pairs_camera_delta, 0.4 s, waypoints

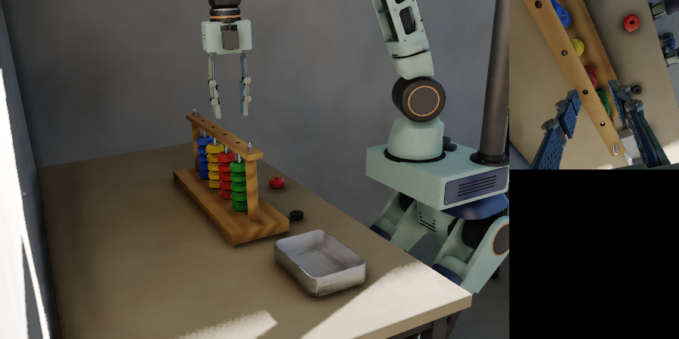R -53 -139 1108, 4 94 34, 97 -12 22, 46. Base. Camera 484, -5 -94 -34

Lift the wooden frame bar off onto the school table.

position x=-31 y=-3 z=+19 rotation rx=-0.2 ry=-9.3 rz=-2.9 | base forward=+0 left=+0 turn_left=+0.0
